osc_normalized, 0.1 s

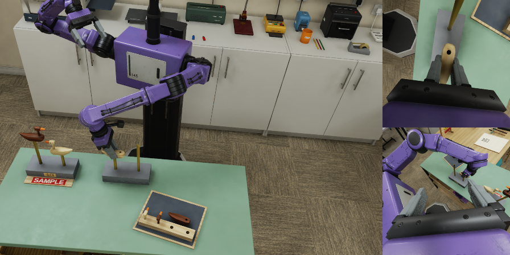R 311 -153 1283, 34 73 -59, 90 -44 -2, 94. L 536 37 920, -11 35 -93, 96 29 0, 26. Base. Camera 1422 572 2015, -72 -18 -67, -32 94 9

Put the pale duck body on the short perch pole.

[0.000, 0.000, 0.000, 0.000, 0.000, 0.000, -1.00, 0.000, 0.000, -0.012, 0.004, 0.004, 0.000, 1.00, 0.000, 0.000, 0.000]
